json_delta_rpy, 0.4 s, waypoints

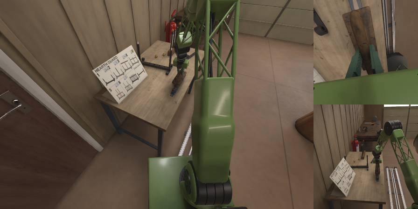R 831 -57 856, 7 -12 -99, -51 -86 7, 21. Base. Camera 15 190 1488, 62 -4 -78, -6 -100 0

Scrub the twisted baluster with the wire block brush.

{"arm": {"position": {"x": -10.2, "y": 5.1, "z": -3.0}, "rotation": {"roll": 0.0, "pitch": 0.2, "yaw": 0.0}, "grip": 0.00}, "base": {"forward": -0.3, "left": 0.1, "turn_left": 0.0}}
